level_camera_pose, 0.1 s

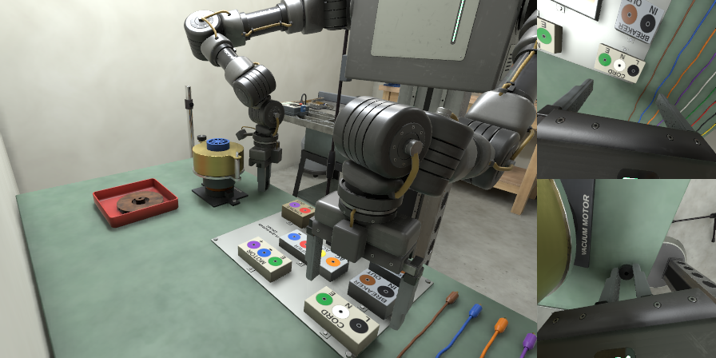R 0 378 826, 0 100 0, 38 0 93, 23. L 118 293 318, 0 100 0, 74 0 -67, 110. Base. Camera 1253, 1 40 92, 100 -3 0
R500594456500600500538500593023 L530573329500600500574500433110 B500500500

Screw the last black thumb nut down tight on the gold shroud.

R500593456500600500538500592000 L529573329
